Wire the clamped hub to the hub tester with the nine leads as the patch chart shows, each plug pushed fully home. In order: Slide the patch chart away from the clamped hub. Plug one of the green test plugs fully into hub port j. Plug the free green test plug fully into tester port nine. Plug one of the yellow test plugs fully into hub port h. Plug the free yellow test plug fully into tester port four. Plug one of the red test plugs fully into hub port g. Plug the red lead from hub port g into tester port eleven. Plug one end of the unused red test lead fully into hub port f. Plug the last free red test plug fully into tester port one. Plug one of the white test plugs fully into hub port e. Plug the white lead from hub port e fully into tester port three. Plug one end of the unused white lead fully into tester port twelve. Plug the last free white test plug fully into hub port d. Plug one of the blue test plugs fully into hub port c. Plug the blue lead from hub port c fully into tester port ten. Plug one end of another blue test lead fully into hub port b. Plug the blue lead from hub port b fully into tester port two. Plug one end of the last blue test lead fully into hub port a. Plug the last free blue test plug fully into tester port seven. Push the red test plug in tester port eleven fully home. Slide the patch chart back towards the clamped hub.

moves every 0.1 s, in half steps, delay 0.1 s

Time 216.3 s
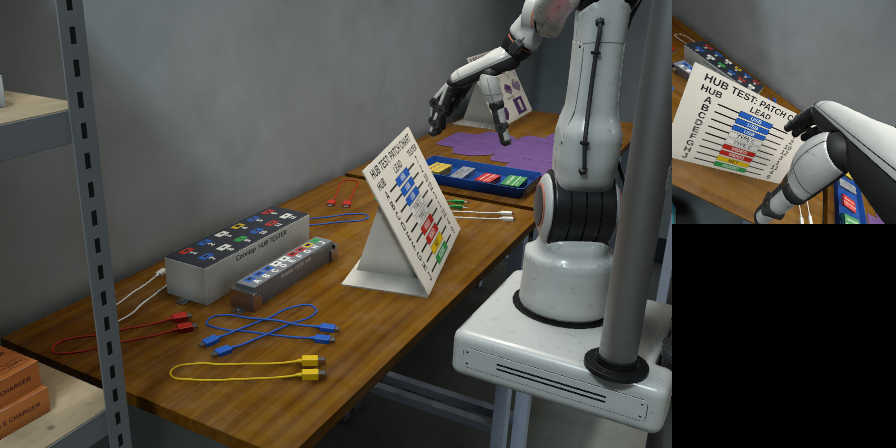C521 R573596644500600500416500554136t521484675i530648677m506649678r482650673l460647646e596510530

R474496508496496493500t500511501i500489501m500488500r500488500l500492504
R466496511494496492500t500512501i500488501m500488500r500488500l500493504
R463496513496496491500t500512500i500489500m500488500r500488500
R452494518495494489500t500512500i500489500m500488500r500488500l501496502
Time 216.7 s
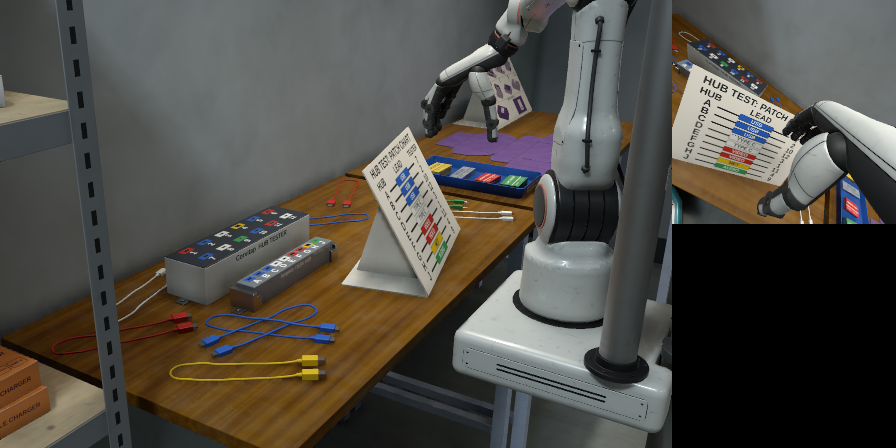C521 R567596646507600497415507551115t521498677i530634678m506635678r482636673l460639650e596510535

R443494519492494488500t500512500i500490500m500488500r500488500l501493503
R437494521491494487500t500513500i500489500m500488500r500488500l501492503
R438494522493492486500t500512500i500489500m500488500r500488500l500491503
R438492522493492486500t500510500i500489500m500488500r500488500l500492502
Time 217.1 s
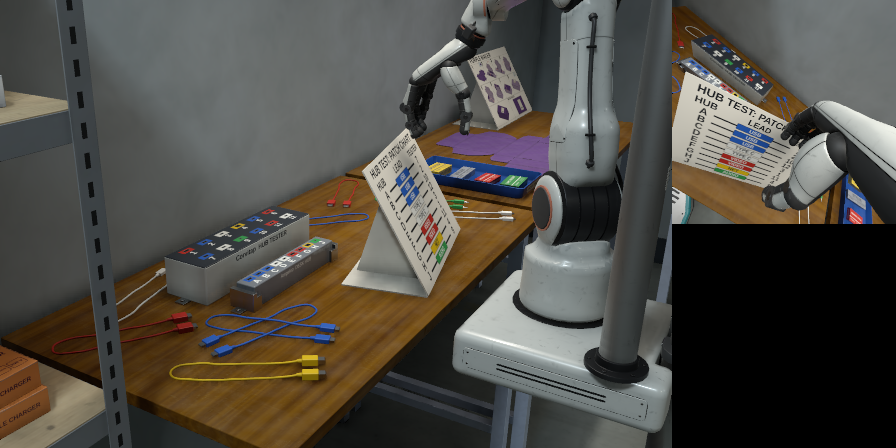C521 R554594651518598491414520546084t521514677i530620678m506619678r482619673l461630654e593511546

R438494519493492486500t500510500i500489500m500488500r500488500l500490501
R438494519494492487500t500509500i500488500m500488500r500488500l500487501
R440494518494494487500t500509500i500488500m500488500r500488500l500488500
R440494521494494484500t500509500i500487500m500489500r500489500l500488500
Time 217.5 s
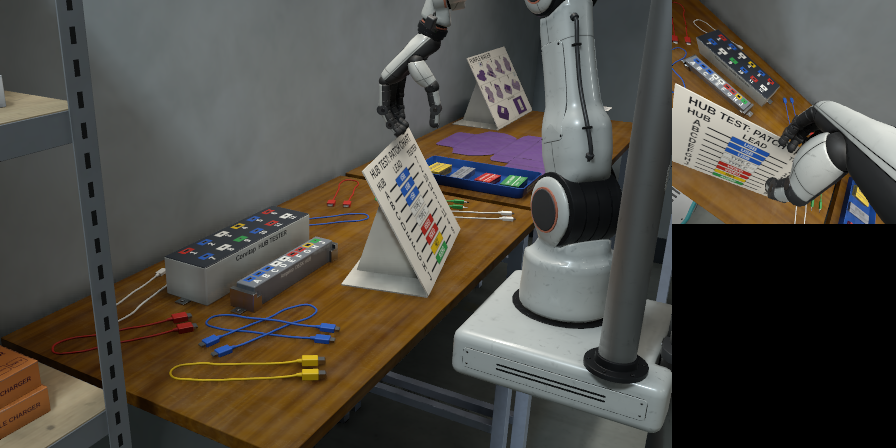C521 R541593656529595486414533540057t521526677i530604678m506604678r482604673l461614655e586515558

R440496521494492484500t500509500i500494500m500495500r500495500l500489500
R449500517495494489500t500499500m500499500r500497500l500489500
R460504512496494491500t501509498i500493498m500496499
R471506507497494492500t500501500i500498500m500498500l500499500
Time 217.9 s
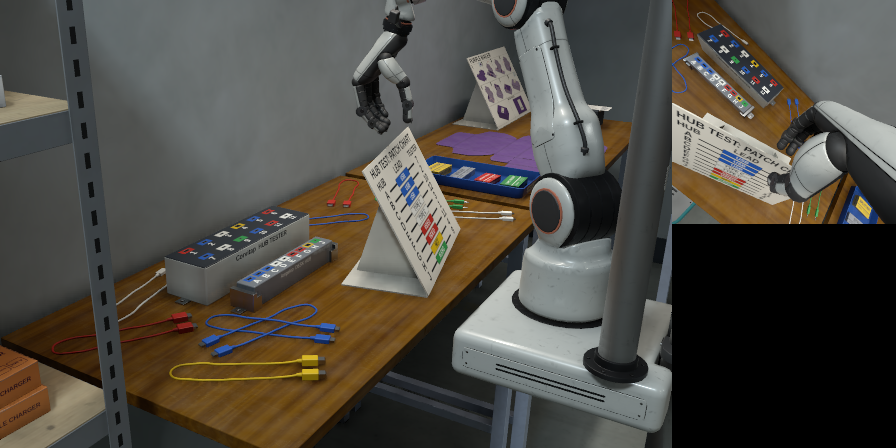C521 R530593660540590484416543534044t522532676i530597678m506598678r482597673l461601655e578521570

R477510506497496492500t500504500l500499500
R488512501t500503500i500499500m500499500
R499512498499500498500t501518496i500491497m500495498
R507510496t500502500i500499500m500499500
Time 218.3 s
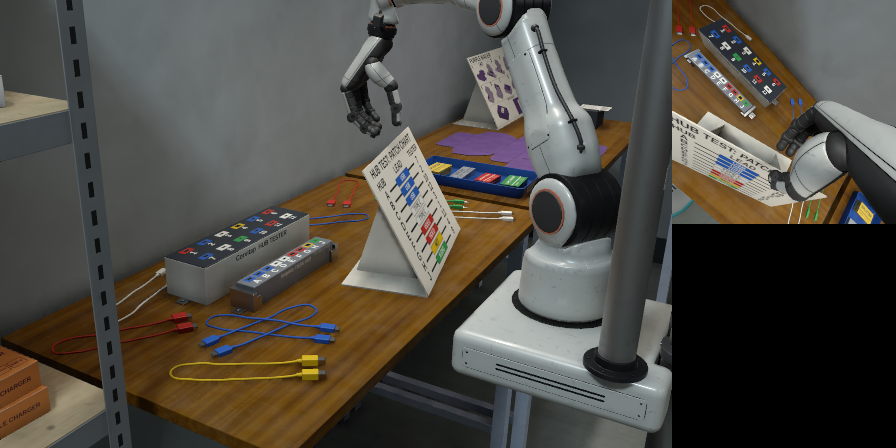C521 R527596661544588483418547532031t522541675i530592677m506594677r482597673l461600655e574524573

R508512497t499496501i500504501m500502501
R505508497
hold
hold
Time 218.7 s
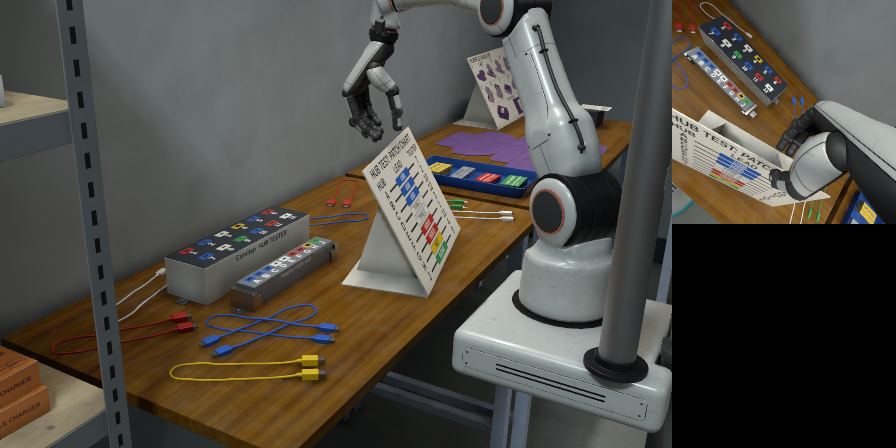C521 R528598660544588483418547532037t521537676i530596678m506596678r482597673l461600655e575524573

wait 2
R503496498
R504496495
R504496495
hold
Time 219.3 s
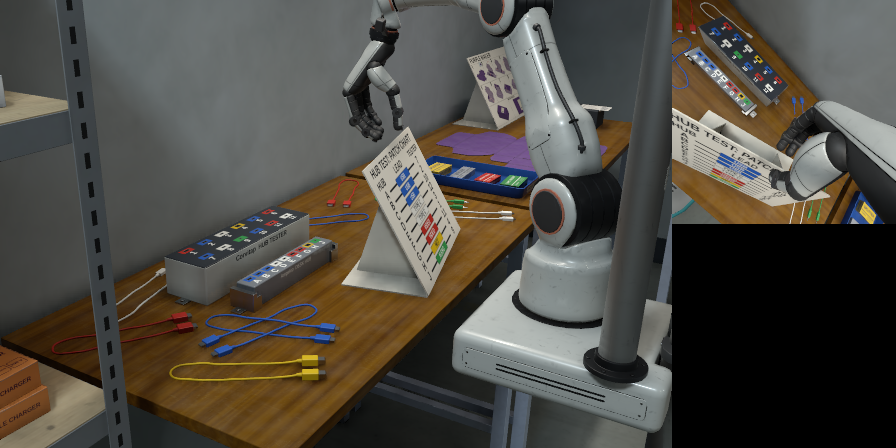C521 R528597660544588483418547532037t521537676i530596678m506596678r482597673l461600655e575524573

hold
hold
R505506497500498500500
R509514496
R513522494
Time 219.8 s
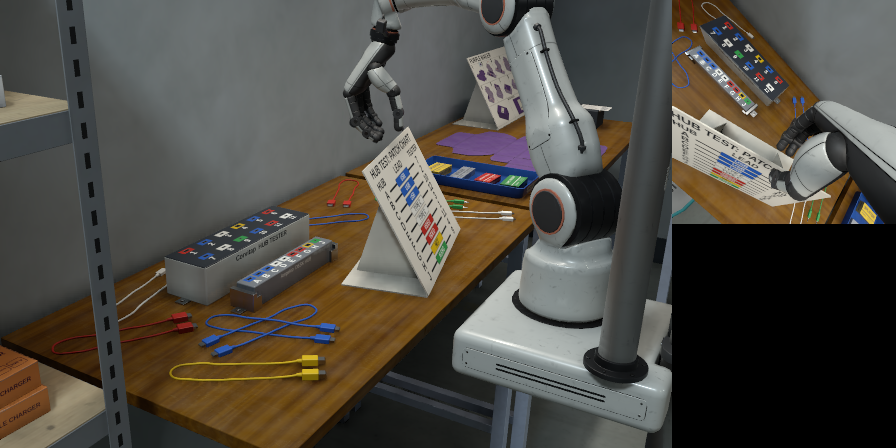C521 R529599660544588483417547531037t521537676i530596678m506596678r482597673l461600655e575523572

R516528494
R517530493
R516526492
R513520491
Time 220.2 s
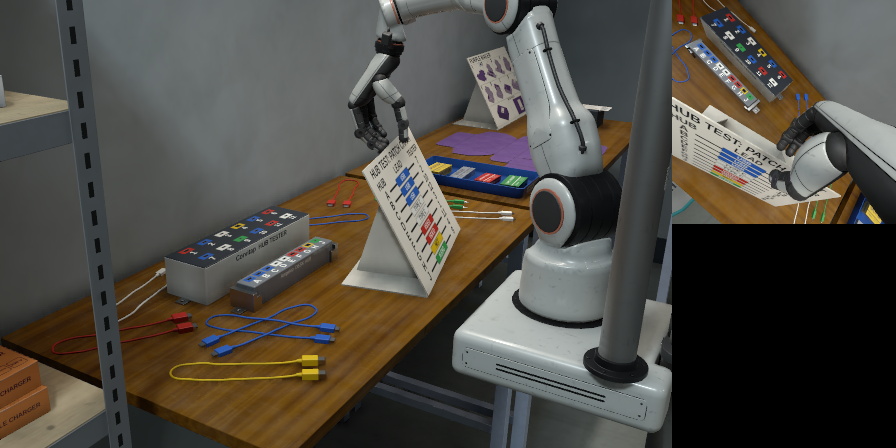C521 R532606659544588483417547531037t521537676i530596678m506596678r482597673l461600655e577522571

R510514493
R505508497
hold
hold
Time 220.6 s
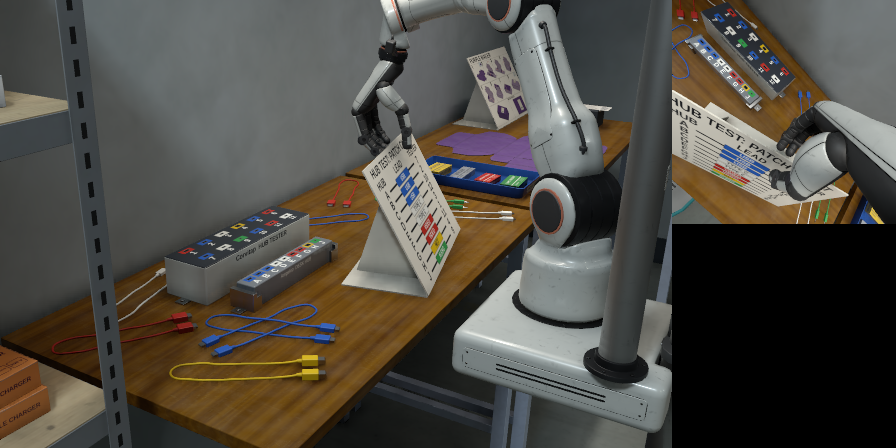C521 R533608658544588483417547531037t521537676i530596678m506596678r482597673l461600655e577522571

hold
Rt500504500i500495500m500494500r500495500l500495500
hold
Rt500504500i500495500m500494500r500495500l500495500
Rt500503500i500495500m500494500r500495500l500495500
Rt500503500i500495500m500494500r500495500l500495500
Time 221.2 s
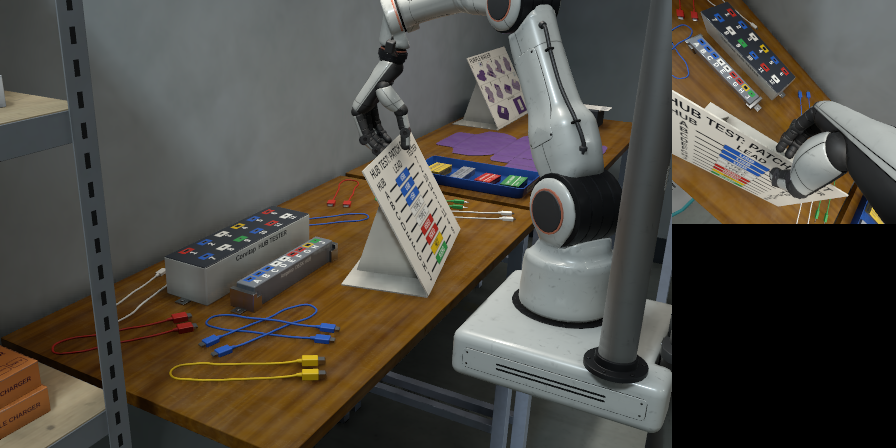C521 R533608658544588483417547531027t521542676i530590678m506590678r482592673l461595655e577522571

Rt500503501i500495500m500494500r500495500l500495500
Rt500504500i500495500m500494500r500495500l500495500
Rt500504500i500495500m500494500r500495500l500495500
Rt500506500i500494500m500494500r500495500l500495500
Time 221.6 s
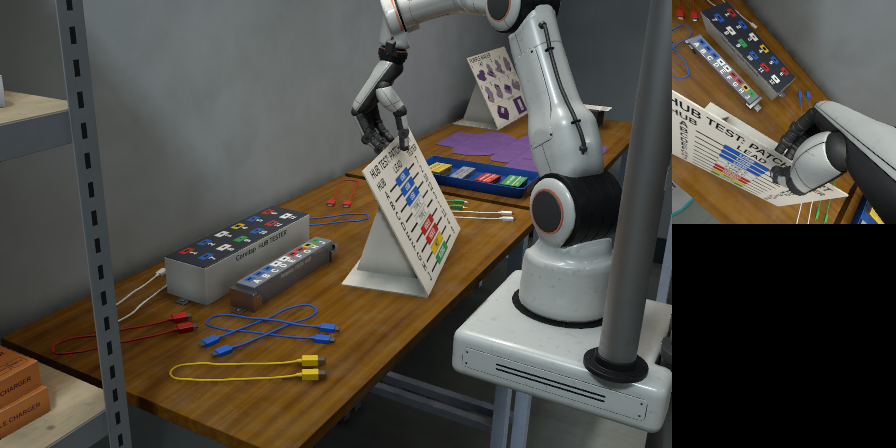C521 R533608658544588483417547531016t521546677i530584678m506582678r482585673l461588655e577522571

Ri500494500m500494500r500495500l500495500
Rt500505500i500494500m500495500r500495500l500495500
Rt500506500i500494500r500495500l500495500
Rt500506500m500499499r500495500l500495500
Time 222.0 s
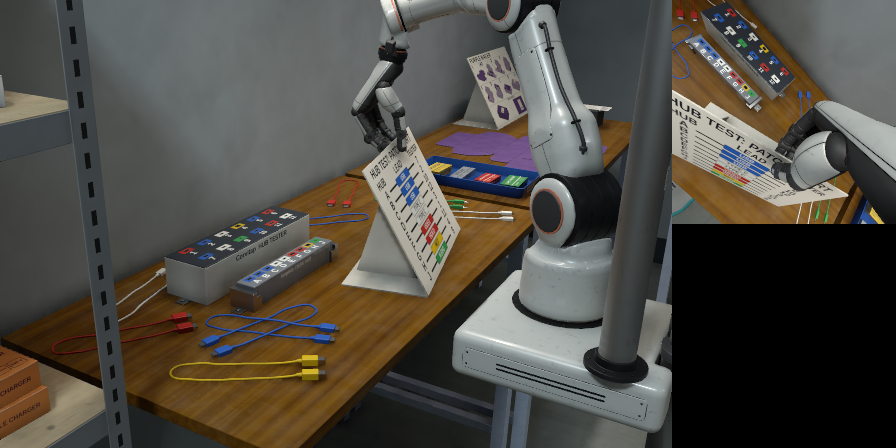C521 R533608658544588483417547531003t522552677i530577678m506575679r482579673l461581655e577522571

Rt500501500m500498499r500495500l500495500
Rt500505498i500497498m500496498r500494500l501494500
Rt501509496i500495497m500495498r500498499
Rt501513495i500495497r500497499
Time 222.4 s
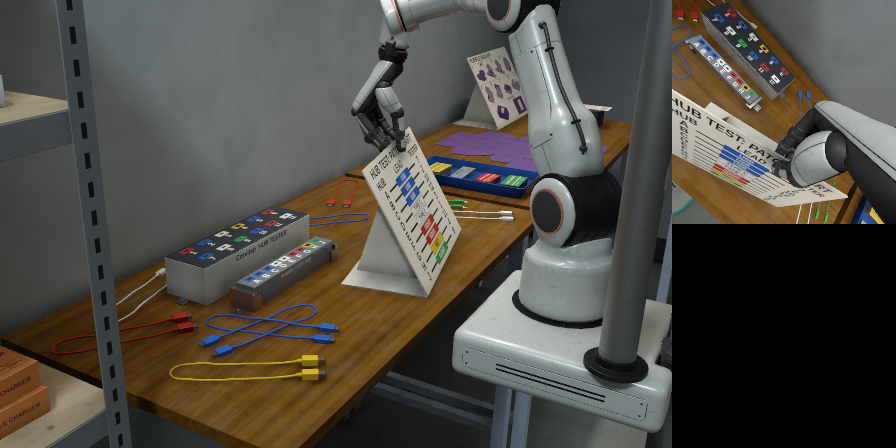C521 R533608658544588483417547531000t521552677i530573678m506574678r482574674l461575655e577522571

Ri499496499l500499500
Rr500498499
R501494497t501512497i499495499r501498499
Rr501497499
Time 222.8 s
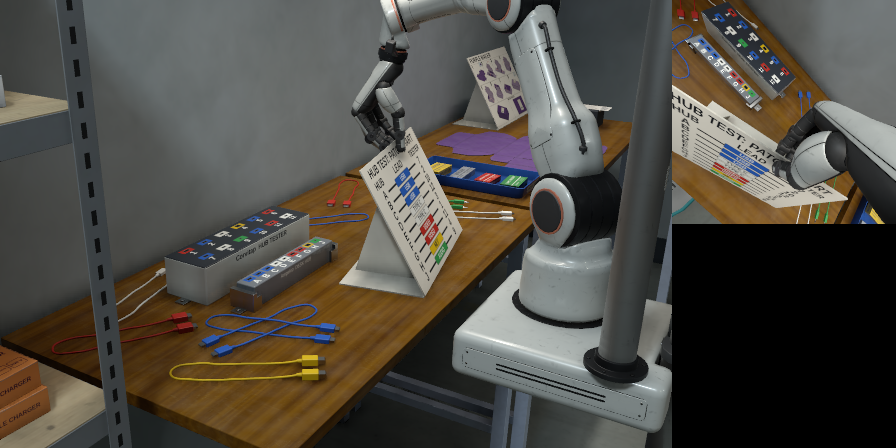C521 R533608658544588483417547531000t521554676i529573678m506574678r482573673l461573655e577522571

R502498499r501498499
hold
R503496498
R502496496
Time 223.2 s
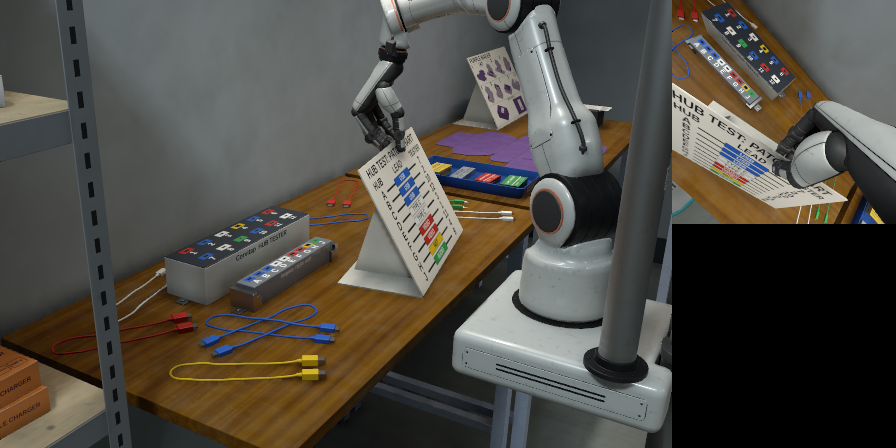C521 R533608659544588483417547531000t522554677i529573678m506574678r483573673l461573655e577522571

hold
R501498497
hold
hold
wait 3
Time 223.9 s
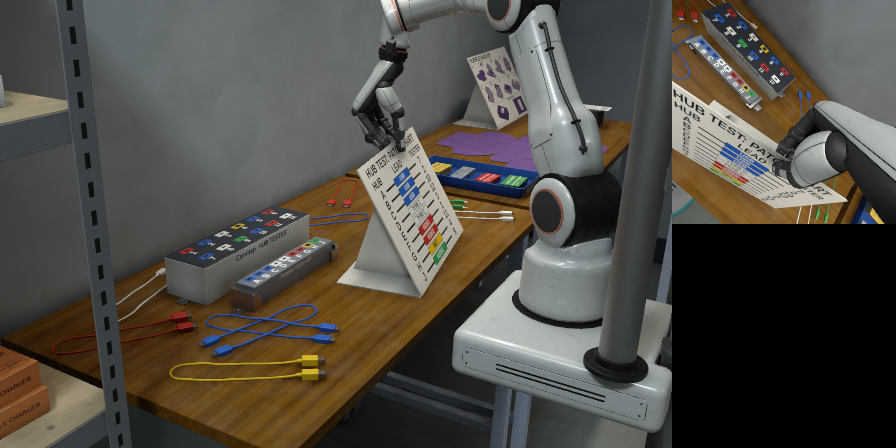C521 R533608658544588483417547531000t522554677i529574678m506574678r483573673l461573655e577522571

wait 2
R507496493
R516496487502502499500
R529496478502506499500
R538498470500510500500
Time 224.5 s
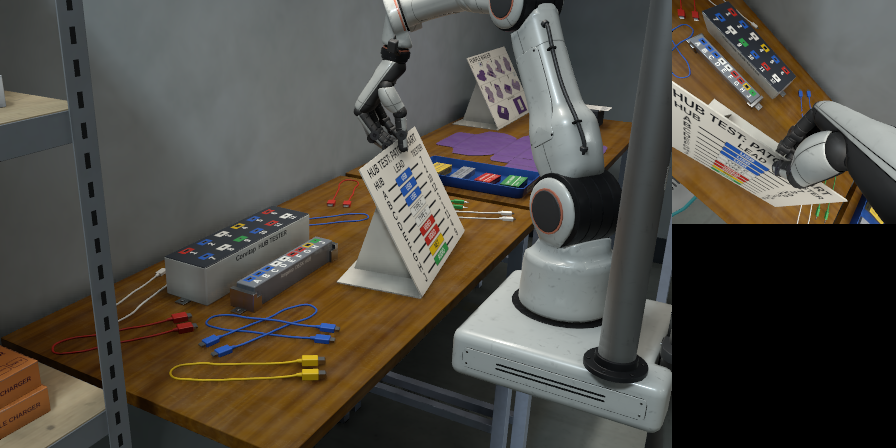C521 R536607656544588483418547533000t521554677i529574678m505574678r483573673l461573655e579520568

R546500464500512500500
R553498460500514500500
R553498457500514500500
R553498457500514500500
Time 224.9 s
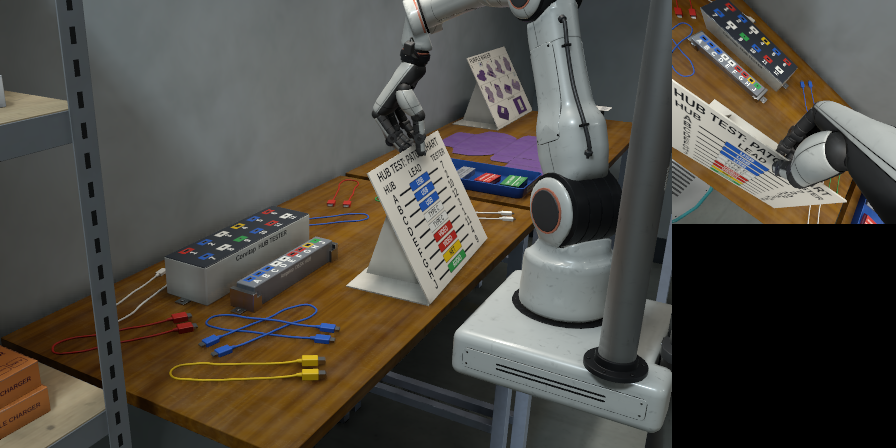C521 R547607648541589478421546541000t522554677i529574678m505574678r483573673l461573655e585515558

R548498463499512498500
R540498471499512498500
R528498477499508498500
R519500482500504500500
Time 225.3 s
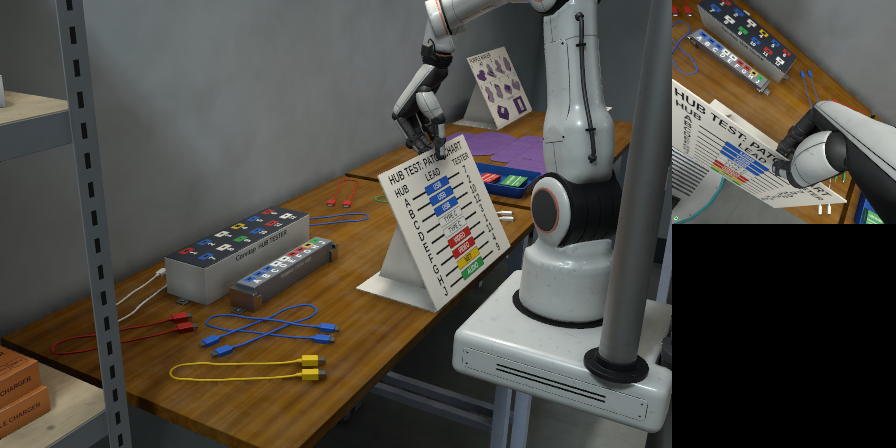C521 R555608641539588475425547547000t522554677i529574678m505574678r483573673l461573655e589512550

R509498492502502499500
hold
R500500500499500498500
hold
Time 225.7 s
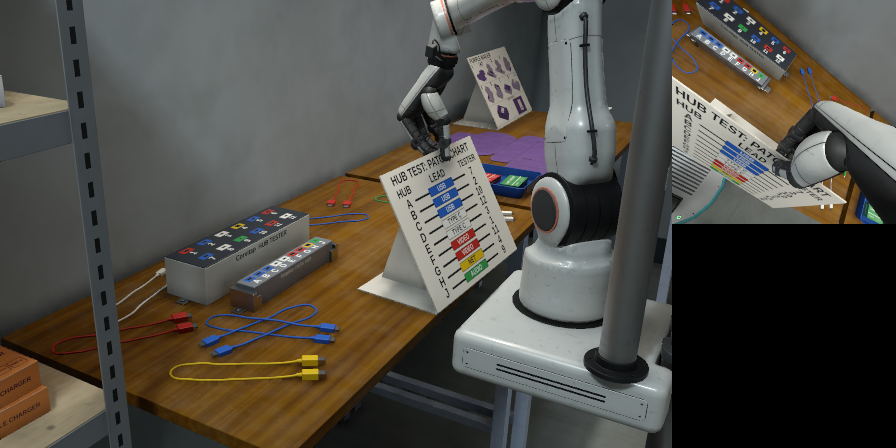C521 R556608640539588474426547548000t522554677i529574678m506574678r483573673l461573655e590512549

R502498499
Rt500508497i500496498m500498499r500499500
Rt500503499i500498499m500499500
R501500497t500499500i500501500m500501500r500501500l500501500
Rt500499500i500501500m500501500r500502500l500502500
R501498497t500498500i500502500m500502500r500503500l500503500
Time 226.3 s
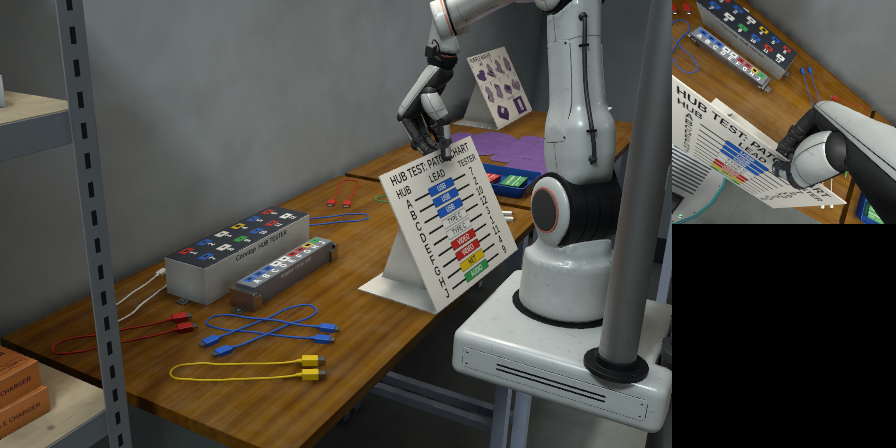C521 R557608640539588474426547548001t521552677i530576678m505575678r483574673l461574655e590512549

Rt500498500i500502500m500503500r500503500l500503500
R500498500t500495500i500507500m500507500r500507500l500507500
R498494501t500490500i500514499m500512499r500511499l500512500
R497488502t500491500i500514500m500512500r500511499
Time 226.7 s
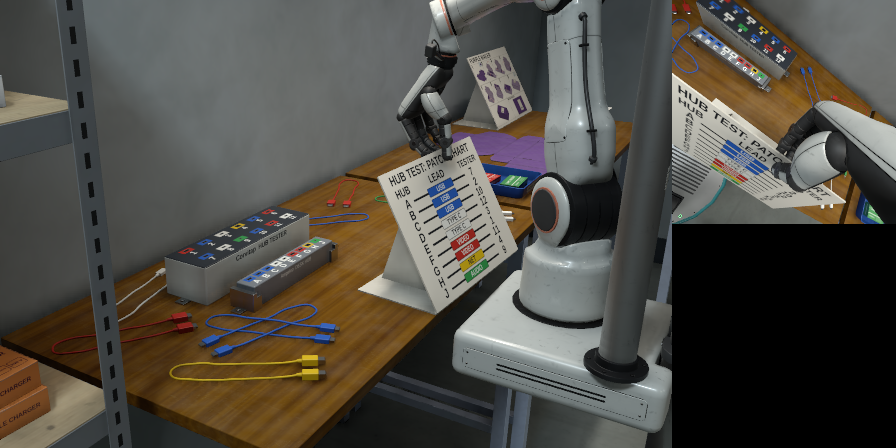C521 R556607640539588474426547548014t521547677i530583678m505582678r483581673l461582655e590512550

R491478504t500495500i500508500m500508500r500509500l500509500
R487470506i500501500l500508500
R482458512t500501500
R480452513r500501500
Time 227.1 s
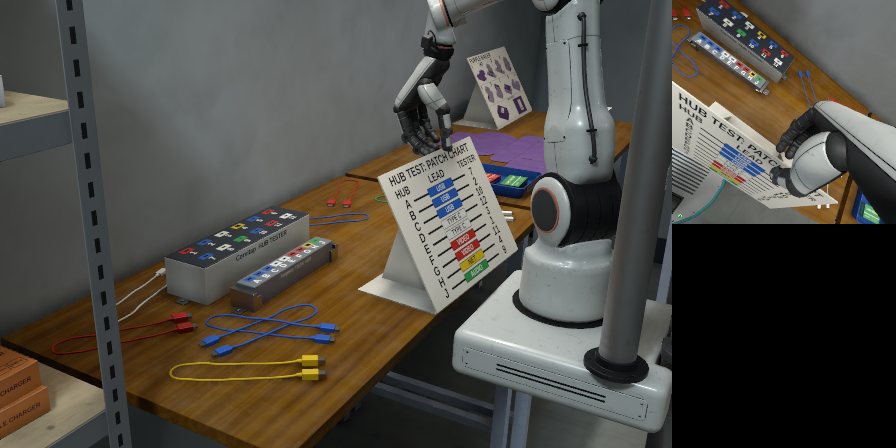C521 R553601642539588475426547548027t521542677i530590678m505590678r483590672l461593655e589512551

R486468507
R496488501
hold
hold
R495472503
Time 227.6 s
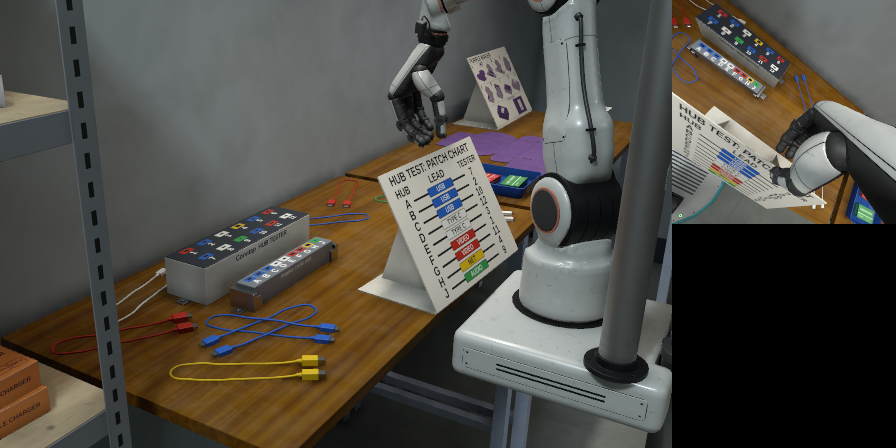C521 R552597643540588474426547548026t521543677i530590678m505590678r483591672l461594655e588513552

R490442507
R492426503
R497428499
R502456499
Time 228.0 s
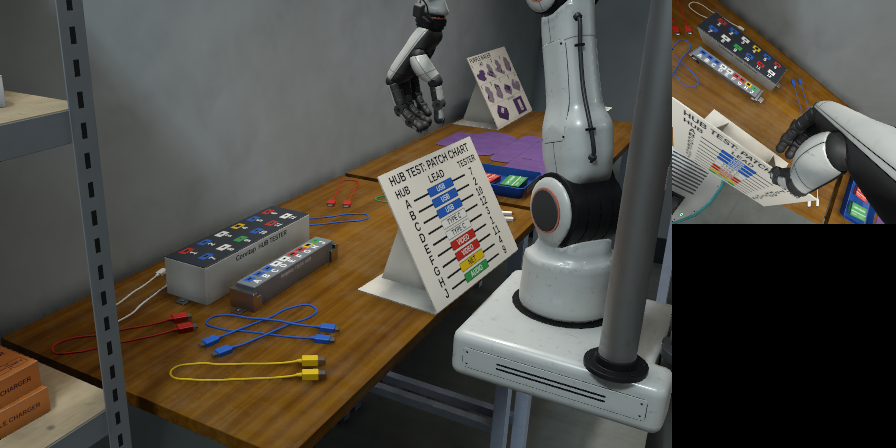C521 R550585644539588475426547548026t521543677i530590678m505590678r483591672l461594655e588513552

R502486499
hold
hold
hold
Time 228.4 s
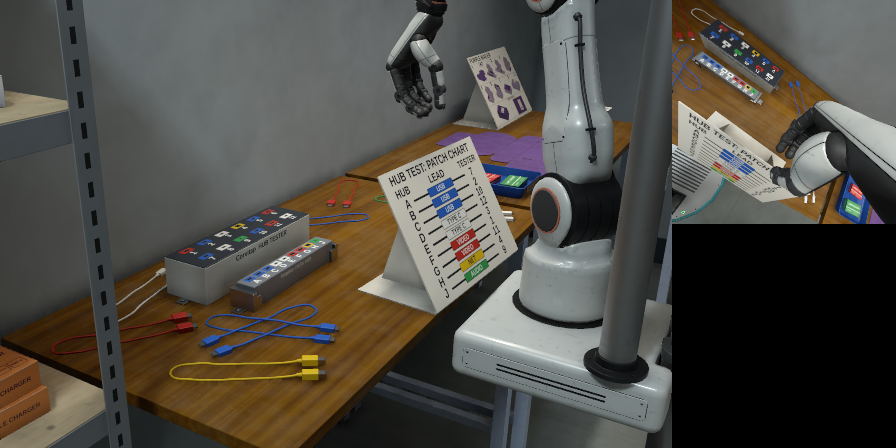C521 R550581644539588474426547548026t521543677i530590678m505590678r483591672l461594655e588513552

hold
hold
R500500500
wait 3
B500498500
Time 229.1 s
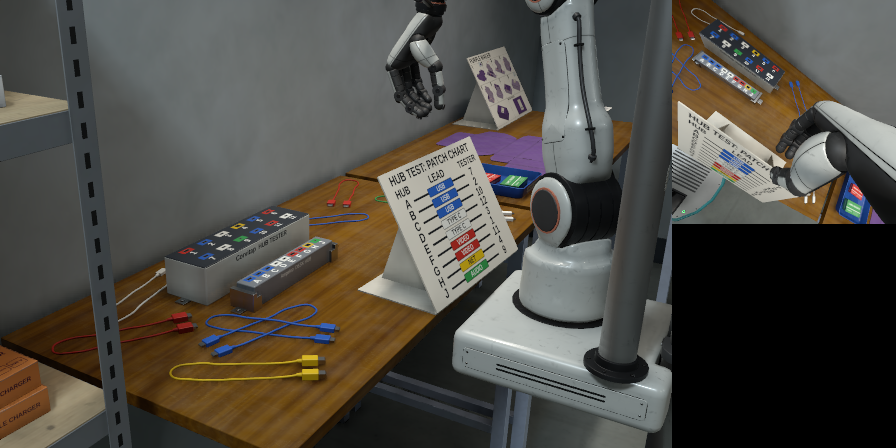C521 R550581645540588474426547548026t521543677i530590678m505590678r483591672l461594655e588513553

B500492500
B500483501
B500474501
B501466501
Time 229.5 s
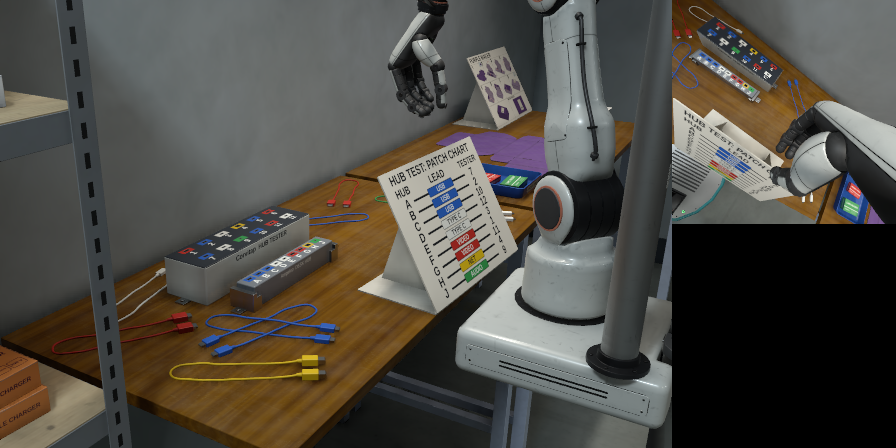C521 R553581650540588475426547548026t521543677i530590678m505590678r483591672l461594655e591513558

R503500501 B501459501
B501451501
B501446501
B501441502
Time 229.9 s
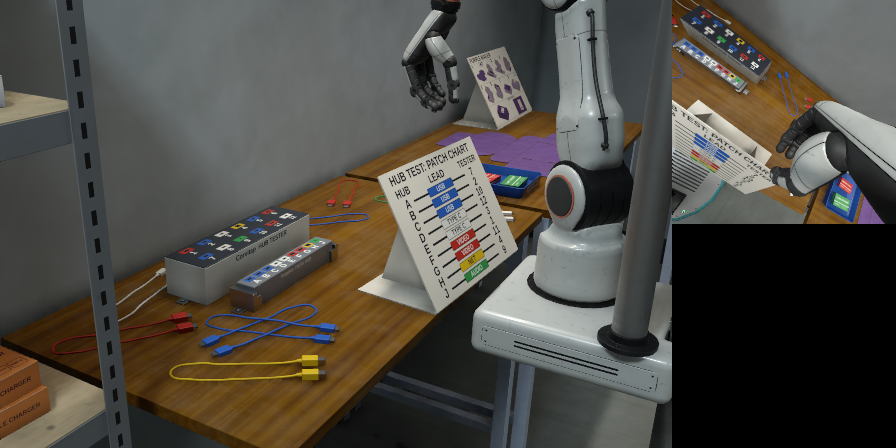C521 R563581667540588475426547548026t521543677i530590678m505590678r483591672l461594655e602513576

B501437502
B501433502
B501431502
B501430502
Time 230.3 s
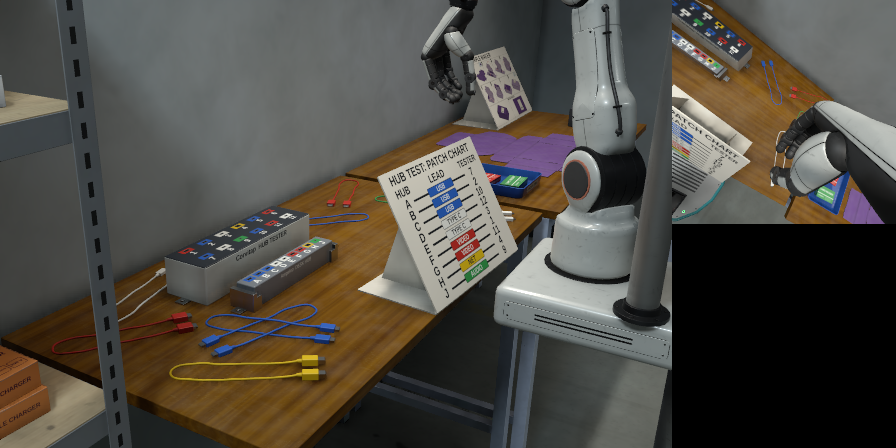C521 R578581692540588475425547547026t521543677i530590678m505590678r483591672l461594655e617513600

B501432501
B501433502
B501435502
B501439502
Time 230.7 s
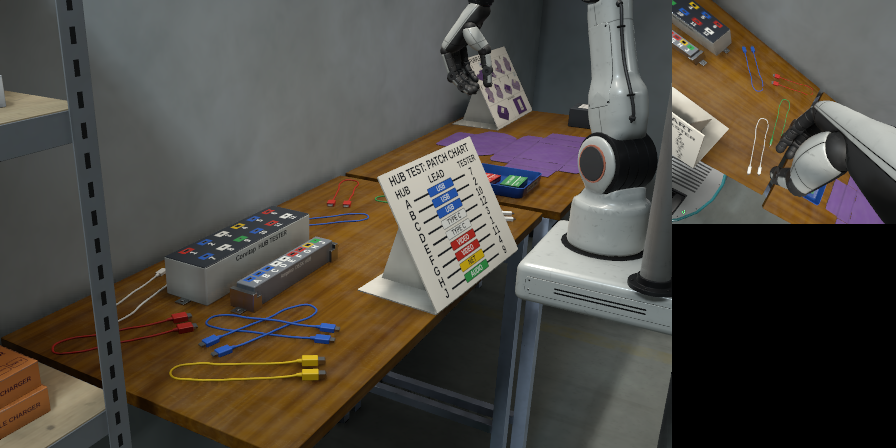C521 R593581717540588475425547547026t521543677i530590678m505590678r483591672l461594655e632513626

B501444501
B501450501
B501455501
B501463501
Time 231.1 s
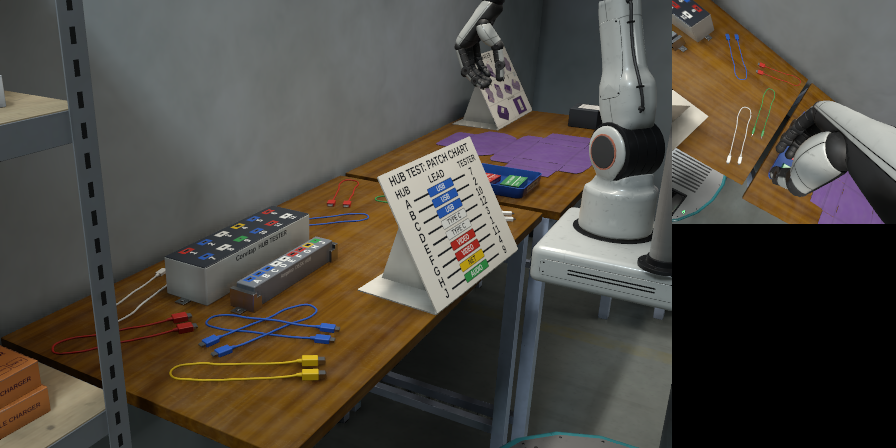C521 R604581737540588475425547546026t521543677i530590678m505590678r483591672l461594655e643513645

B500471501
B500480501
B500489500
hold
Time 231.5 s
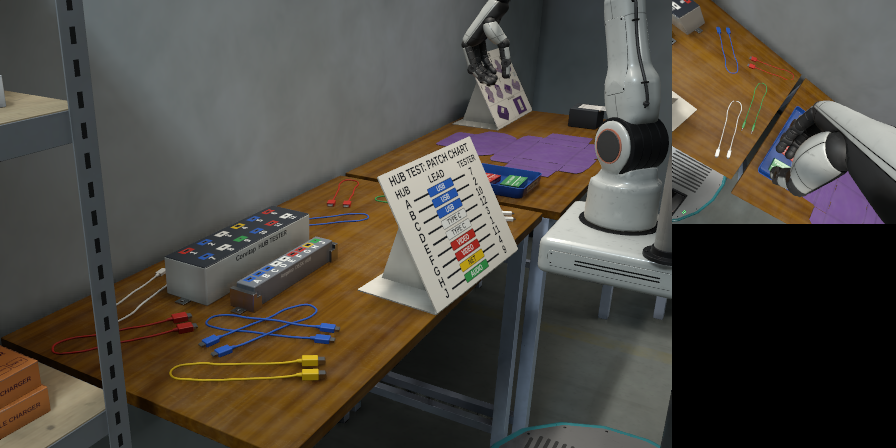C521 R608581745540588475425547546026t521543677i530590678m505590678r483591672l461594655e648513653

hold
hold
hold
hold
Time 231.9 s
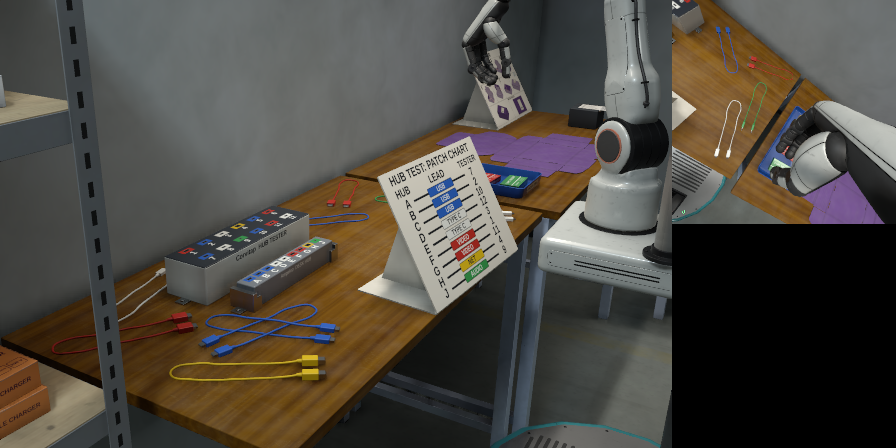C521 R608581744540588475425547546026t521543677i530590678m505590678r483591672l461594655e648513653

Rt500496501i500506502m500497498
Rt499480503i498523504m501482484r501488493l501495498
Rt500460502i495542502m502473460r502472471l507475486
Rt500452498i493546497m503475445r503466443l510464463
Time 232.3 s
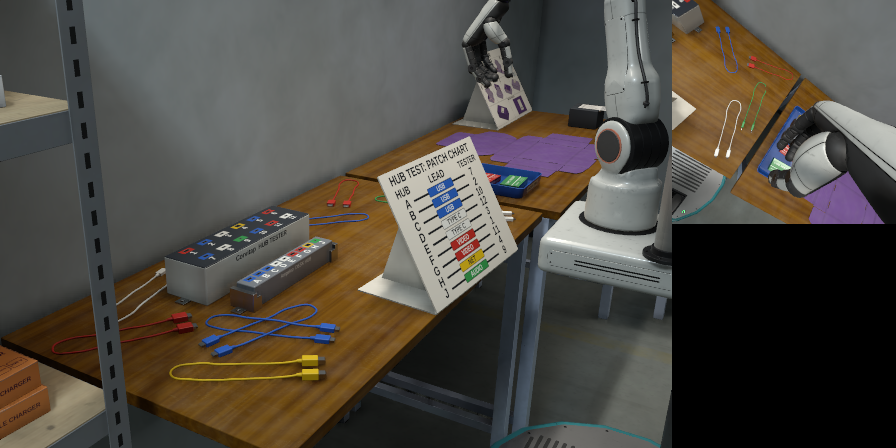C521 R608581744540588475425547546049t520523680i527615682m507571658r484575661l463584651e648513653

Rt501462495i494534494m502494451r502481434l508469441
Rm501501471r501497461l502488448
Rm500501487r500503482l500500471
Rt500497500r500502495l500501491
